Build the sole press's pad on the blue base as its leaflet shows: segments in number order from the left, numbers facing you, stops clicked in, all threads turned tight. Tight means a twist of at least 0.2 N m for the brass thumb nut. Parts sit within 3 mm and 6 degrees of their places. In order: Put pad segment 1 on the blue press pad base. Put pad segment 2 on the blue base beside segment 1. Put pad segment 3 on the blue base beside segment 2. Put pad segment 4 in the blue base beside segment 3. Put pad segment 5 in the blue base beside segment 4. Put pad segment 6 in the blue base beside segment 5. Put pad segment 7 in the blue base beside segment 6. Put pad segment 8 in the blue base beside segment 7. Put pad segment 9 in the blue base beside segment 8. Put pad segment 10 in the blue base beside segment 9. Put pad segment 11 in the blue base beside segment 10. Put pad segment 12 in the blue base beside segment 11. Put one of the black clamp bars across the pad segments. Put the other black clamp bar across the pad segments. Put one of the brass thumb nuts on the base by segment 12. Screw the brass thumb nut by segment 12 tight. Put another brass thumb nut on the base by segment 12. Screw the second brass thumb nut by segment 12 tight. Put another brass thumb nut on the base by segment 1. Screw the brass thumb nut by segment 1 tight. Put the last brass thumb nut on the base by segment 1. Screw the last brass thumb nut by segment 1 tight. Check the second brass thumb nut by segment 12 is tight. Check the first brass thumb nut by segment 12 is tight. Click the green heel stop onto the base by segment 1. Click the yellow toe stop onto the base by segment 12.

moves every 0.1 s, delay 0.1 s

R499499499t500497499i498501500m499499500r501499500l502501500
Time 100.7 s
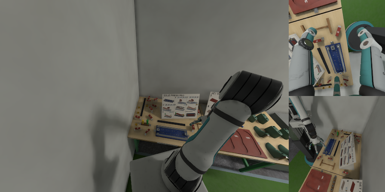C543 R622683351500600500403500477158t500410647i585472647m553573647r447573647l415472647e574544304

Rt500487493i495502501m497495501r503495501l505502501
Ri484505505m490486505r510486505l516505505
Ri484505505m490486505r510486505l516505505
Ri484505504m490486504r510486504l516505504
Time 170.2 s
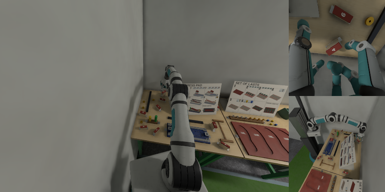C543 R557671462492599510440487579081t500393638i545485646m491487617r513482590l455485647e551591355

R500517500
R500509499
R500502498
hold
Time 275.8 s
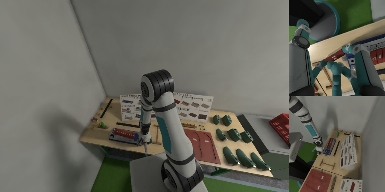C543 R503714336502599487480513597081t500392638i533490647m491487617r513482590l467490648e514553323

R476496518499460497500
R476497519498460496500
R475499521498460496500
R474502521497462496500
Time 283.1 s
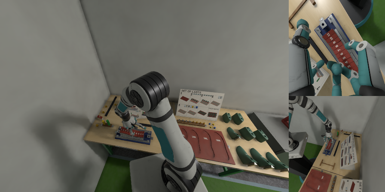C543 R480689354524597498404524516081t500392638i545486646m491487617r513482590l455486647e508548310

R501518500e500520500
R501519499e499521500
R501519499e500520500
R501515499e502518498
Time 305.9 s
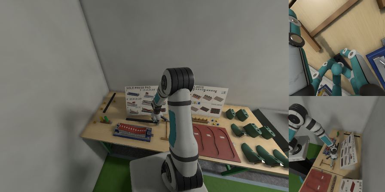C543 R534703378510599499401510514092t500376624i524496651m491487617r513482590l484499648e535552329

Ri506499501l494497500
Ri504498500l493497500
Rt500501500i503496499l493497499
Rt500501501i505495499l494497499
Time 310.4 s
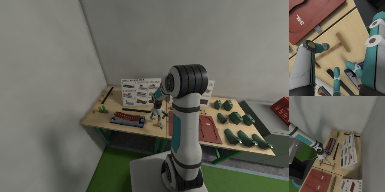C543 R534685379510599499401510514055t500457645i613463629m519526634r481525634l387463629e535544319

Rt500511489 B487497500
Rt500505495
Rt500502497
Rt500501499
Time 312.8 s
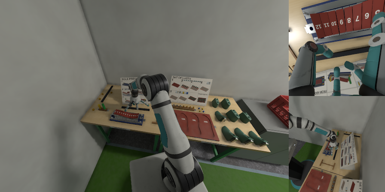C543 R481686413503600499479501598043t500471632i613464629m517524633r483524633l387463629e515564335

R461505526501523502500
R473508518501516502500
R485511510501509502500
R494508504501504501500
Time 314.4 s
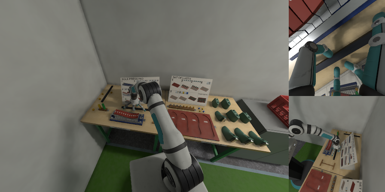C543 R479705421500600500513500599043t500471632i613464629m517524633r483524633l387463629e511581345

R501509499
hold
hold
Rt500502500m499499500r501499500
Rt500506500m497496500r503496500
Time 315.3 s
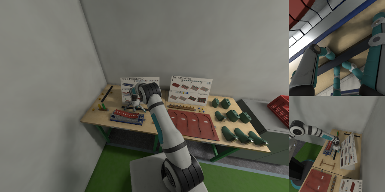C543 R479708421500600500513500599025t500480633i613464629m512517632r488517633l387463629e511583346

Rt500506494i498501502m497496495r503496495l504501504
Rt500512488i495502505m494491489r506491489l506502505
R501502499t500513488i494502505m493490490r507490490l506502505
Rt500514490i494502505m493489492r507488492l506502505
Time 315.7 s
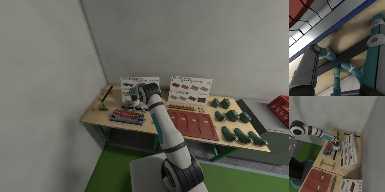C543 R479709421500600500513500599023t500481631i611464631m510516631r490516631l391464632e511584347

Ri494502505m495488492l506502505
hold
Rt500514490i494502505r505488492l506502505
Ri502499499m496488492r504488492l498499499
Ri504499497l496499497
Ri505498495l495498495
Ri504499496l495498495
Ri501500499l499500499
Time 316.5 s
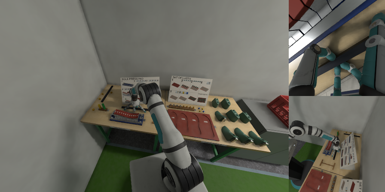C543 R479708421500600500513500599022t500481631i613464630m509516631r491516631l389464631e511584347

Rl499500499
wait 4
R501490499
R501479498501501501500
R500464494501503501500
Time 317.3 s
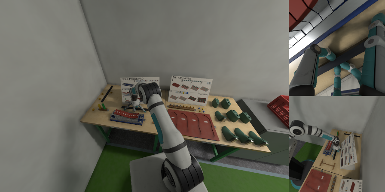C543 R479706421500600500513500599022t500481632i612464630m509516632r491516632l390464632e511583346

R500455485501505500500
R498457475501506500500
R496466465500507500500
R495476458500508500500
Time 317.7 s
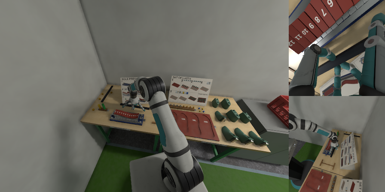C543 R478690413500600501521499598022t500481632i612464630m509516632r491516632l390464632e513569338

R495483455501509500500
R493488453501509500500
R490489454500509500500
R485489456500510500500
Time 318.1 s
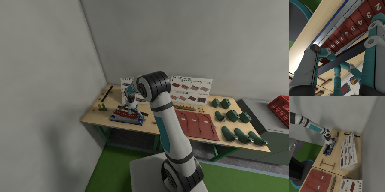C543 R475684393500600503534497594022t500481632i612464630m509516632r491516632l390464632e514555325

R479488458501510500500
R473488463501509500500
R468491469500508500500
R469501475500507501500
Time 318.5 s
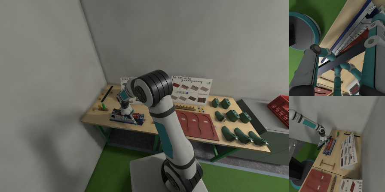C543 R464680376501600505547495588022t500481632i612464630m509516632r491516632l390464632e511549314

R474514481500506501500
R484526488500505501500
R492532493500504501500
R497526497
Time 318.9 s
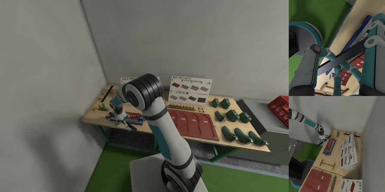C543 R455689369501600505555495583022t500481632i612464630m509516632r491516632l390464632e504552314

R499516499501501500500
R501506499
hold
hold
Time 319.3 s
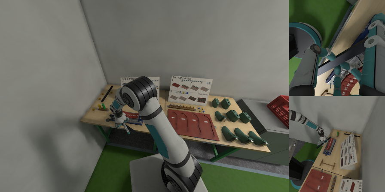C543 R454696368501600506556494582022t500481632i612464630m509516632r491516632l390464632e500556316

R501497500
hold
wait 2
R501500499501500499500
R501503500503500498500
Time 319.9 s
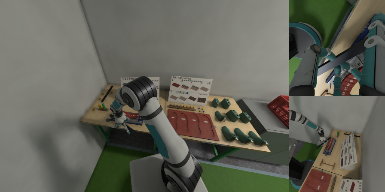C543 R454696369501600506556495582022t500481632i612464630m509516632r491516632l390464632e500556317

R501505500
R501504499
R502504499502499500500
R501505499503499500500
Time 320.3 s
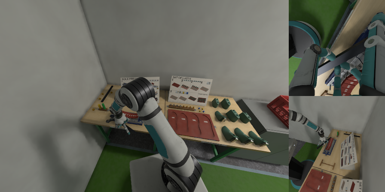C543 R454699369503600508556491582021t500481632i612464630m509516632r491516632l390464632e499558317

R501503498
hold
hold
hold
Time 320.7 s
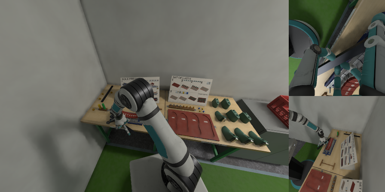C543 R454701369503599511555489582021t500481632i612464630m509516632r491516632l390464632e498559317

hold
R501501500503500500500
R501506501507500500500
R501508500508500500500
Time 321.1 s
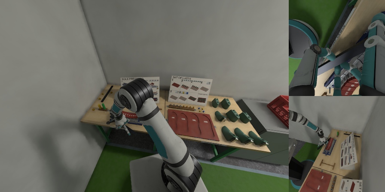C543 R454702369503599514555486582021t500481632i612464630m509516632r491516632l390464632e497559317

R501506500508500500500
R501504499
R501502498
hold
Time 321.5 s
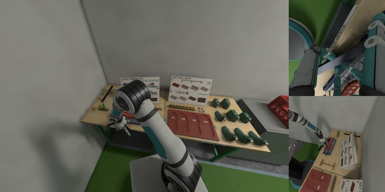C543 R454706369503597523555479581021t500481632i612464630m509516632r491516632l390464632e495560316

hold
R501499500t500511492i501500499m497491494r503491494l499500499
Rt500504498m499497498r501497498
Rt500499500i501500500m500501500r500501500l499500500
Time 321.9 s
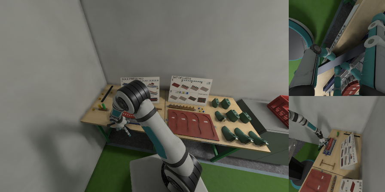C543 R454706370503597523555479581021t500481632i612464631m509516632r491516632l390464632e495560317

Ri501500499m501501500
Rt500499500r499501500
Rt500499500m501501500r499501500l500499500
Rt500497499i500500501m502503500r498503500l499500500
Rt500493499i500499500m505505500r495505500l499500500
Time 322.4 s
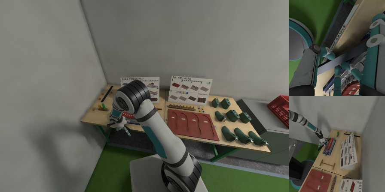C543 R454706370503597523555479581024t500479632i612465630m509517632r490517632l390464631e495560317

Rt500493500i500499500m506505501r495505501l499500499
Rt500496501r495503501l498499498
hold
Ri501500499
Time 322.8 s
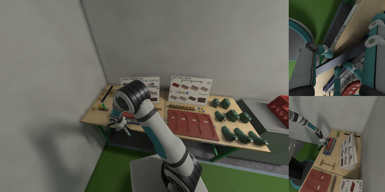C543 R454706370503597523555479581038t500472632i612464630m515522632r486522632l389464631e495560317

R501499499m501500500
hold
hold
Ri502499498
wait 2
R501498499i500500499
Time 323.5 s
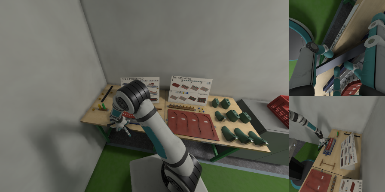C543 R454706370503597523555479581039t500472633i612464630m516522632r484522632l387463629e495560317

R502489499
R503480496
R508481489i503499497
R513487483i504499496
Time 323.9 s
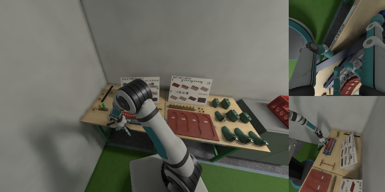C543 R455702369503597523555479581039t500472633i609465632m516522632r484522632l387463629e497557315

R514493482i504499496
R512497483i504499496
R507499490
R503499496i504498496
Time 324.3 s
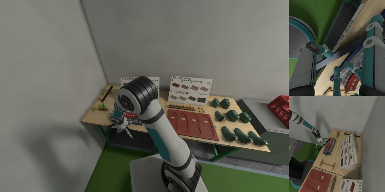C543 R460698362503597523555479581039t500472633i610465632m516522632r484522632l387463629e500552310

hold
hold
Rt500487506i505498495m496494502r504495502l496499495
Rt500477508i497501502r492511505l504501504
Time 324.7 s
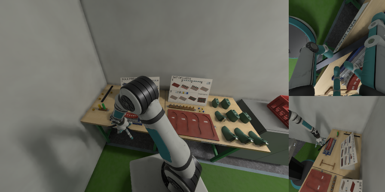C543 R460698361503597523555479581039t500472633i612463630m516522632r484522633l387463629e500552310

Rt500478507i486505511r492511506l514504511
Rt500485503i486505511m496494501r492511505l514504511
Rt500493501i486505510m496494501r491512504l514505510
Ri485505509m496494501r491512503l515505509
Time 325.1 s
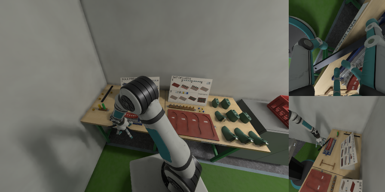C543 R460698361503597523555479581057t500448641i602467638m511515635r477531639l398467638e500552310

Rt500498501i485505508m497496501r492511503l515505508
Rt500497502i484505507m498498502r494508502l516505507
Rt500494504i484505506m500500503r496505502l516505506
Rt500491504i484505505m501501503r497505502l516505505
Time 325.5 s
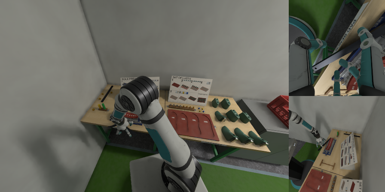C543 R460698361503597523555479581066t500444643i584473647m508511637r468544643l416472647e500552310

Rt500491503i483505504m502502504r497504502l516505504
Ri483505503m502503504r497504502l517506503
R502498499500501500500i483505502m502503504r497504502l517506502
R507495497500507501500i483506501m502503504r497504502l517506501
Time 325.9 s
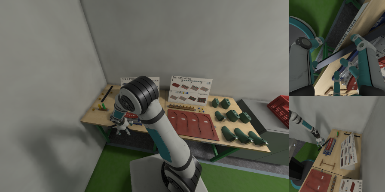C543 R460698361503597523555479581079t500435646i565479652m510514642r465549645l435479652e500552310

R514491493499514503500i483506500m502503503r497504501l517505500
R522491490498523505500i484506499m502503503l517505499
R528495487497531507500i484505498l516505498
R529498486497536507500i484505497l516505497
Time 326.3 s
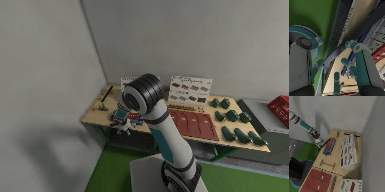C543 R467696358504598520576485563086t500434646i545485652m513517646r462553646l455485652e504549308

R529499486496538506500i484505496l513504497
R527501487496534505500i484505496l510504497
R525503488497529504500i485505495l507503497
R519505490498521502500i485505494
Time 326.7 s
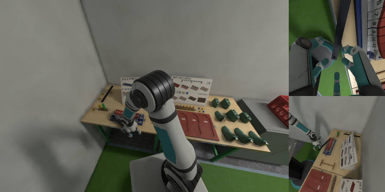C543 R479696352503599512599495515086t500434646i527491648m513518646r462553646l470490649e510545307

R512506494499513501500i486505493
R507505497i486504492l501500499
R503501499500501500500i487504491
R501499499i487504491
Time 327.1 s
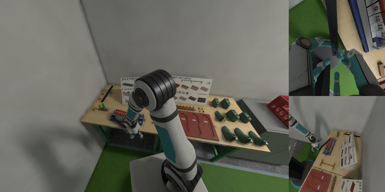C543 R484699349504599510600496498086t500434646i510497640m513518646r461553646l473491647e512545308

Ri488504490
Ri489504490
Ri489504489
Ri490503488
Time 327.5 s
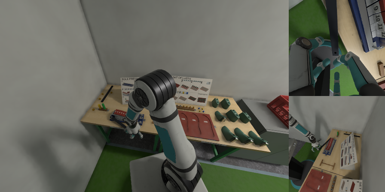C543 R483698349504599510600496498086t500434646i496501628m513518646r461553646l473491646e512545308

Ri491503488
Ri491503488
Ri492503487
Ri493502487
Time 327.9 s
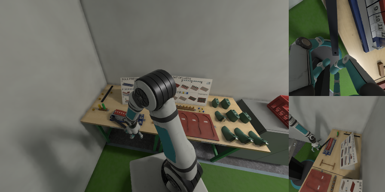C543 R483698349504599510600496498086t500434646i485505615m513518646r461553646l473491646e512545308

Ri495501489
Ri497501491
Ri499500493
Ri500500494
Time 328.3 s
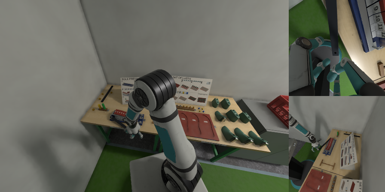C543 R483698349504599510600496498086t500434646i479507602m513518646r461553646l473491646e512545308

Ri501500495
Ri501500495
R501501500i501500496
R502511500501500500500
R502521500502500500500
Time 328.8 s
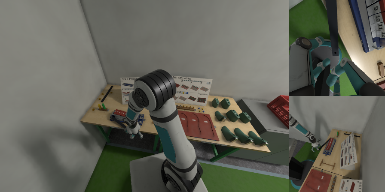C543 R483699349504599510600496498086t500434646i480507594m513518646r461553646l473491646e511545309

R502522500
R501517499
R501509499
hold
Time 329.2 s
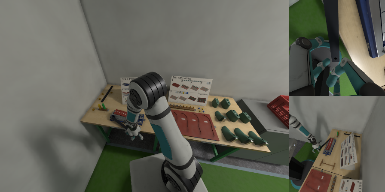C543 R484708350504599512600496498086t500434646i480507593m513518646r461553646l473491646e506551314

hold
Rm496494500l507502501
hold
Rm496494500
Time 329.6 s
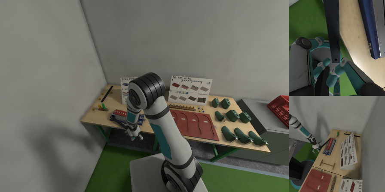C543 R484708350504599512600496498085t500434646i480507593m512516647r461553646l475492647e506551315

Rm496494499l507502500
Rm495495499l507502500
Rm495495499
Rm495495499l507503500
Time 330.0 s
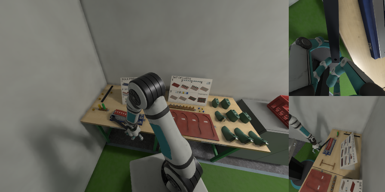C543 R484708350504599512600496498082t500434646i480507593m509512648r461553646l480493649e506551314

Rm494495499l506504500
Rm493494497
Rm493494497l509506497
hold
hold
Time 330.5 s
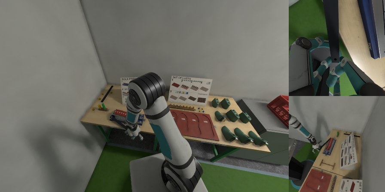C543 R484708350504599512600496498081t500434646i480507593m509512650r461553646l480493652e506551314

R502499500497500502500
R503498500494499504500
R503497501492499505500
R503495501491500506500
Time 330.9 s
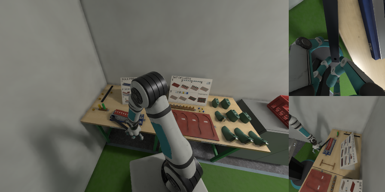C543 R484708350500600506600500499081t500434646i480507593m509511650r461553646l479493652e508551315

R502492501491500507500
R503482502494499505500
R505473503498498503500
R508472509500495502500
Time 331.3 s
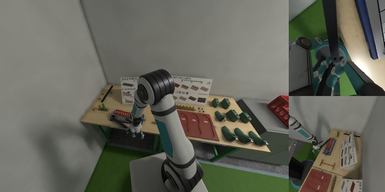C543 R485702350493600496600507500081t500434646i480507593m508511650r461553646l479493652e513549316

R510475516501492502500
R512480522501491503500
R513486525501489504500
R513491527502488504500
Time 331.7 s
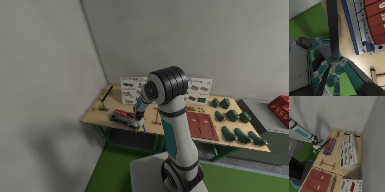C543 R489693358489599496599512512081t500434646i480507593m509512650r461553646l479494652e521544313

R512495528502488504500
R511497528502488504500
R510499528501488504500
R508499523501490503500
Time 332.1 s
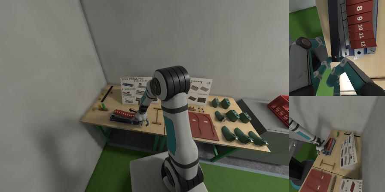C543 R493692371483598496594517530081t500434646i480507593m509512650r461553646l479494652e525546317

R505498516501493502500
R503498508
R501498502500499501500
R501499499
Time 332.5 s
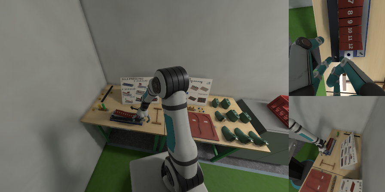C543 R495692377481598495590519538081t500434646i480507593m509512650r461553646l479494652e526548322

hold
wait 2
R502501499
R502504499
R502504499
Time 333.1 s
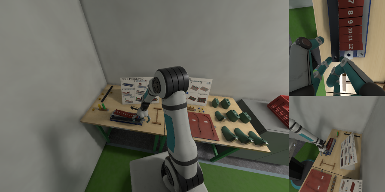C543 R495692377481598495590520539081t500434646i480507593m509512650r461553646l479494652e526549322

R502503499
R501503499
R501503499
hold
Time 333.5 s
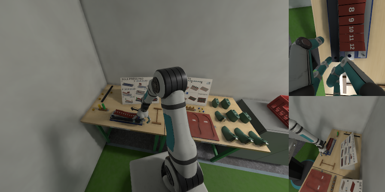C543 R495695377481598495590520538081t500434646i480507593m509512650r461553646l479494652e526550324

hold
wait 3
R501501499
R501503499
R501503500
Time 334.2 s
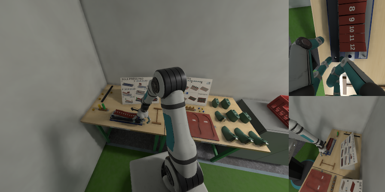C543 R495696377481598495590520539081t500434646i480507593m509512650r461553646l479494652e526551324

R501502500
hold
Rm495496497
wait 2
Rm504506500l493498500
hold
